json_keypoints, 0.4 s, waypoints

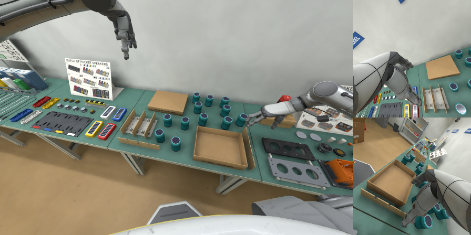R 437 -483 190, 1 4 -100, 35 94 5, 104, tips 9 -10 133, 26 112 135, 6 113 135, -11 43 71. L 640 93 503, 1 0 -100, -100 3 -1, 96, tips 10 5 134, 26 -107 137, 6 -109 135, -11 -43 72. Base. Camera 133 -13 659, 66 -9 -74, -14 -99 0
{"right": {"points": [435.8, -488.0, 310.2, 415.6, -540.7, 187.5, 458.5, -424.7, 193.1], "thumb": [8.7, -10.1, 133.0], "index": [25.9, 112.2, 134.9], "middle": [6.5, 112.7, 135.3], "ring": [-11.2, 43.3, 71.4]}, "left": {"points": [638.5, 92.6, 622.9, 581.6, 94.7, 502.4, 697.8, 91.4, 503.5], "thumb": [9.5, 4.6, 134.1], "index": [25.6, -106.5, 136.6], "middle": [6.5, -109.2, 135.3], "ring": [-11.1, -43.4, 71.6]}, "base": [0.0, 0.0, 0.000]}

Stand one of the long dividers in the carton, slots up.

{"right": {"points": [431.2, -499.7, 230.1, 416.9, -539.5, 101.9, 458.4, -424.6, 121.3], "thumb": [9.3, -8.0, 133.6], "index": [24.9, 112.2, 134.9], "middle": [6.5, 112.7, 135.4], "ring": [-10.9, 43.3, 72.0]}, "left": {"points": [609.7, 116.6, 531.8, 569.1, 121.3, 410.7, 656.6, 111.6, 413.0], "thumb": [12.6, -12.0, 133.8], "index": [25.6, -95.0, 135.6], "middle": [6.4, -91.8, 135.3], "ring": [-11.2, -43.3, 72.0]}, "base": [-0.1, -0.6, 0.001]}
